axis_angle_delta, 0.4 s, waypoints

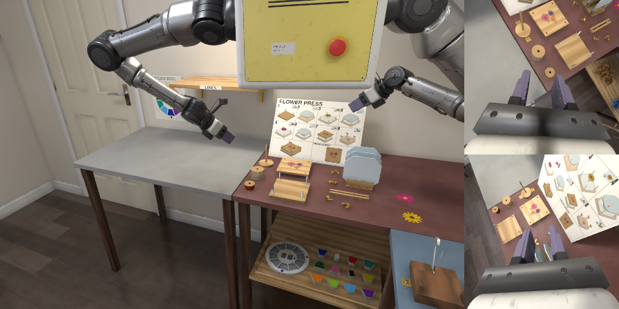R 390 -215 317, 36 66 -66, 85 -52 -5, 28. L 242 265 229, 45 -55 -70, -77 -64 0, 40. Base. Camera -744 14 633, 88 21 -43, 21 -98 -5

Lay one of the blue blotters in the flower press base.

right position: -7.8 -4.7 -8.7; rotation: -0.47 0.02 -0.88 9.7
left position: 0.0 0.1 -0.1; rotation: 0.67 0.24 0.70 0.5
base: 0.0 0.0 0.0
